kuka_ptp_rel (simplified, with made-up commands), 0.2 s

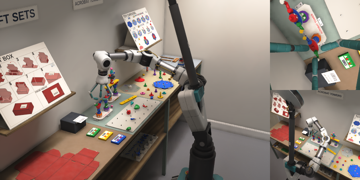R joints 128 7 -92 64 -81 95 120, 686 94 116, 15 -2 -99, -44 89 -9, 31, tips 0 -22 168, 19 11 168, -19 11 168. Torso joints 127. Camera -229 1682 1002, 35 -84 -40, -92 -39 0

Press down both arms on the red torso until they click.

PTP_REL {A1 -1.54, A2 -1.07, A3 0.15, A4 -4.14, A5 1.76, A6 1.46, A7 -2.13}
GRIP(31.0)
